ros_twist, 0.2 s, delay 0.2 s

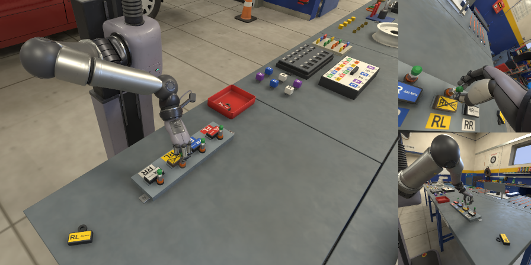R 451 -159 925, -1 0 -100, 93 -37 -1, 16, tips 12 24 105, 20 52 105, 6 52 105, -9 35 48. Base. Camera 852 -548 1524, -49 55 -68, 72 69 4

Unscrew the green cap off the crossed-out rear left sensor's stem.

twist: {linear: {x: -0.002, y: -0.001, z: 0.000}, angular: {x: -0.03, y: 0.02, z: -1.96}}
gripper: {position: 0.022}
thumb: {thumb_x: 0.000, thumb_y: 0.000, thumb_z: 0.000}
index: {index_x: 0.000, index_y: 0.000, index_z: 0.000}
middle: {middle_x: 0.000, middle_y: 0.000, middle_z: 0.000}
ring: {ring_x: 0.000, ring_y: 0.002, ring_z: 0.005}
cmd_vel: {linear: {x: 0.000, y: 0.000}, angular: {z: 0.00}}
